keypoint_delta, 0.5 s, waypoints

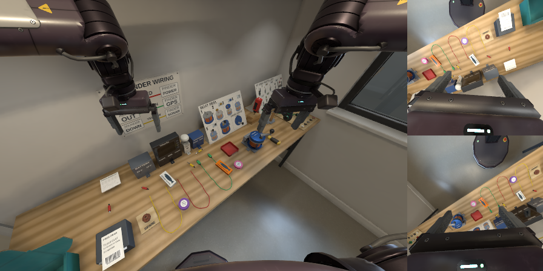R 239 285 329, -3 100 2, -99 -3 -15, 110. L -208 293 327, 0 100 0, -99 0 -12, 110. Base. Camera 784, 0 70 71, 100 0 0

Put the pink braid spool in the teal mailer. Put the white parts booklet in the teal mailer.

R605589547413481627435443562 L501500499500499501500499501 B500500500
